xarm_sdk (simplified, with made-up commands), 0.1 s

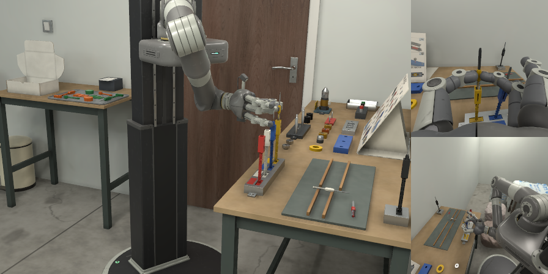R 437 166 206, 90 43 -1, 43 -90 0, 3, tips 0 -15 158, 30 96 176, 0 11 160, -30 95 176. Base. Camera 1550 -913 556, -79 55 -28, 57 82 2
arm.set_servo_cartesian([436.9, 165.7, 205.7, -170.3, -89.4, 15.8])
arm.set_gripper_position(18)
arm.move_thumb(0.0, -15.3, 157.8)
arm.move_index(30.3, 96.0, 175.5)
arm.move_middle(0.0, 11.2, 159.7)
arm.move_ring(-30.3, 95.4, 175.7)
base.move(0.0, 0.0, 0.0)

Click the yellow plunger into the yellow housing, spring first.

arm.set_servo_cartesian([436.9, 165.7, 189.6, -166.6, -89.4, 12.2])
arm.set_gripper_position(0)
arm.move_thumb(0.0, -11.3, 155.8)
arm.move_index(30.3, 95.4, 175.8)
arm.move_middle(0.0, 4.2, 156.7)
arm.move_ring(-30.3, 95.8, 175.5)
